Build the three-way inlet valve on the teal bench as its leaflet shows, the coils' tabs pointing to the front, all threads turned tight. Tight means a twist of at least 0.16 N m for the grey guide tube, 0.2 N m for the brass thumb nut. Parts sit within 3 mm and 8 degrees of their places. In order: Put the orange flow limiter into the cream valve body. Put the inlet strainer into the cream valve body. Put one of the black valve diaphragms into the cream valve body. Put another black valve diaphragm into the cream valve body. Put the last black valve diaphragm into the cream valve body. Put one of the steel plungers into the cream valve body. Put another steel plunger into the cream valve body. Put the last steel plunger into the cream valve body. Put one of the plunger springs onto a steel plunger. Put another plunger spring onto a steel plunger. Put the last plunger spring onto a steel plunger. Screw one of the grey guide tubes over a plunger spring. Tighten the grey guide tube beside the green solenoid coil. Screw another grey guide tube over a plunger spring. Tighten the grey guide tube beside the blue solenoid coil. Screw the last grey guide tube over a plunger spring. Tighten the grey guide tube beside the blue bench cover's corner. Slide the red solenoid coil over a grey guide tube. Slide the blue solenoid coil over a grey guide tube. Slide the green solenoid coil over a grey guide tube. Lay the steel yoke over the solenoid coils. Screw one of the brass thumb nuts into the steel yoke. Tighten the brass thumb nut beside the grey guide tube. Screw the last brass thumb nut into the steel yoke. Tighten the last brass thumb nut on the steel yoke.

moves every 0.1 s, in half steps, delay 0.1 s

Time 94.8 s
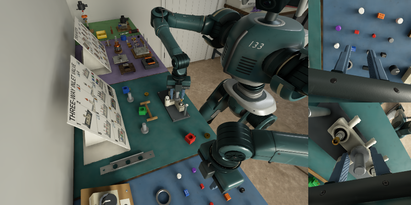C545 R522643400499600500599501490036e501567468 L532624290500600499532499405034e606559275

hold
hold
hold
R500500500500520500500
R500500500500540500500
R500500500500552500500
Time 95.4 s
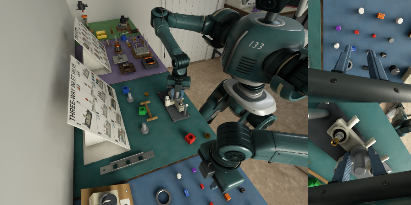C545 R522643400499600500597500477035e500567468 L532624290500600499532499405034e606559275

R500500500500550500500
R500500500500534500500
hold
hold
hold
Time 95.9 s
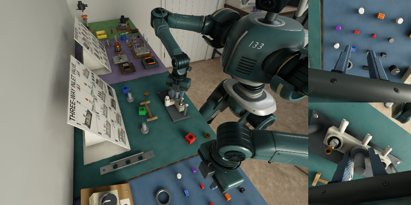C545 R522643400499600500589500455035e500568469 L532624290500600499532499405034e606559275

R500500500500516500500
R500500500500528500500
R500500500500522500500e500494498
R500500500500510500500
hold
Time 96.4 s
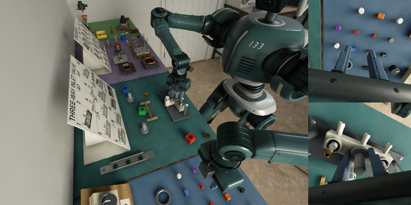C545 R522643400499600500583500444035e500567468 L532624290500600499532499405034e606559275

hold
R500500500500502500510 L484500526500494500500
L466500556500488500500
L450500582500482500500
R500496500 L442500595500480500500
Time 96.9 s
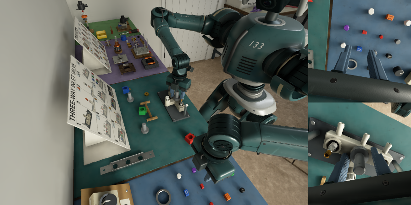C545 R522643400499600500582500443045e500567468 L526624300500600499539499408034e597556277

R500470500 L437498602500478500500e407472542
R496440501 L437498604500476500500e406474550
R483412508500494500500 L437498604500476500500e407480556
R465402519500484500500 L437500604502478500500e411486560
R434430537500458500500 L437500602502478500500
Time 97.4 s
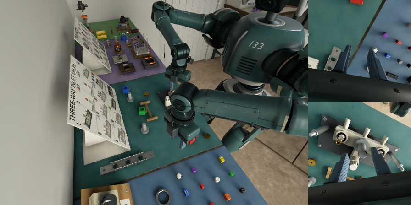C545 R517625402499600499587501451045e503559474 L508624330500600499559499419034e573551291

R408466554500434500489 L437500602500478500500
R394492562500426498500 L435502604500478500500
R392500566500426500500 L434504600500474502500
R392504566500426500500 L432518581500464502500
R394504564500426500500 L431536561500450500500
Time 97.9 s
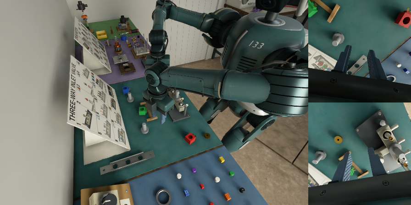C545 R492623417500600499600500506034e508563491 L493625353500600499575499434034e553552311

R403504557500434500500 L435550531502438500500
R419504547500444502500 L447554507502434502500
R441500534500458502500 L463546493500444502500
R463500521502474502500 L477532491500460500500
R483500510502488502500 L487516494500480502500
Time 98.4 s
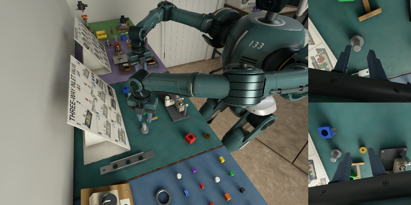C545 R473623428500600499588500548034e509566494 L480637356500600500598500478034e545561322

hold
hold
R502500500500500500500 L500500498500500500500
L500504500500500500493
R500500500 L500524500
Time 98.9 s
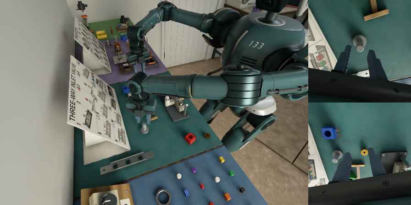C545 R473623428500600499587501550034e509566494 L480638356499600500598501481029e544562322

L502546498
L500554498
L500544500
L500526500
hold
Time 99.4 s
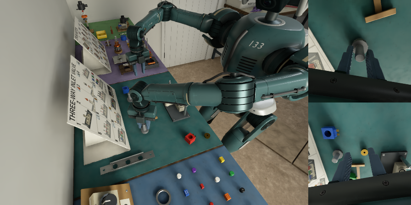C545 R473623428500600499587501550034e509566494 L480648356499600500598501481027e543567323

hold
L500498500500500500484
hold
hold
hold
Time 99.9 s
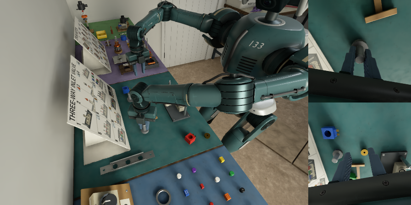C545 R473623428500600499587501550034e509566494 L480648356499600500598501481017e543567323

hold
L500500500500500500493
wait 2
L513480510
L530462520500502500500
L550452535500506500500e516444488
Re500494498 L568454548500510498500
L577456553500510498500
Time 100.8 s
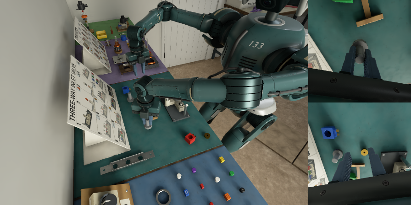C545 R473623428500600499587501550034e509566494 L487641361499600500598501478017e546557321

L579458553500510498500
L579460553500510500500
L579460555500510500500
L577458555500510498500
L577460553500510498500
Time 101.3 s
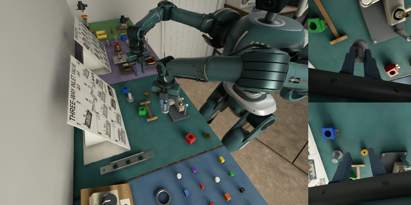C545 R473623428500600499587501550034e509566494 L508630375499600499595501469017e551545320

L575466553500510498500
L570476550500510500500
L552496535500508500500
L530514520
L511516508
